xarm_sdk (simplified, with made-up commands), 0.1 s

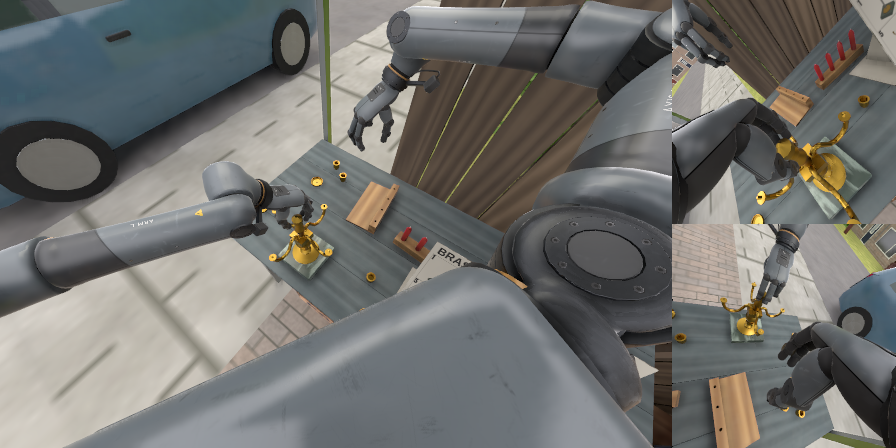R 539 -313 346, -7 -13 -99, 17 98 -14, 46, tips 17 15 124, 26 78 125, 6 78 125, -13 40 67. L 446 -52 241, -1 1 -100, -27 96 1, 34, tips 17 -21 124, 26 -72 125, 6 -72 124, -13 -40 66. Base. Head -23 59. Camera 113 -27 750, 47 -20 -86, -39 -92 0
right.set_servo_cartesian([539.0, -313.4, 345.6, -172.1, -2.9, 170.0])
right.set_gripper_position(410)
right.move_thumb(17.0, 15.4, 124.0)
right.move_index(26.4, 78.3, 125.2)
right.move_middle(5.6, 78.2, 125.1)
right.move_ring(-13.1, 40.3, 66.7)
left.set_servo_cartesian([446.2, -52.4, 240.7, 179.3, -0.3, -164.4])
left.set_gripper_position(301)
left.move_thumb(16.7, -21.5, 123.8)
left.move_index(25.8, -71.6, 124.7)
left.move_middle(5.6, -72.2, 124.3)
left.move_ring(-13.1, -40.0, 65.6)
base.move(0.0, 0.0, 0.0)
head.move(-22.9, 59.1)

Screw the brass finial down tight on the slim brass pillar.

right.set_servo_cartesian([539.0, -313.4, 346.0, -172.1, -2.9, 170.0])
right.set_gripper_position(409)
right.move_thumb(16.9, 15.7, 124.0)
right.move_index(26.6, 78.5, 125.2)
right.move_middle(5.6, 77.9, 125.0)
right.move_ring(-13.1, 40.2, 66.8)
left.set_servo_cartesian([445.7, -54.4, 241.6, 179.7, 0.0, -138.9])
left.set_gripper_position(304)
left.move_thumb(16.9, -21.6, 123.8)
left.move_index(25.7, -71.5, 124.7)
left.move_middle(5.6, -72.3, 124.3)
left.move_ring(-13.1, -40.0, 66.6)
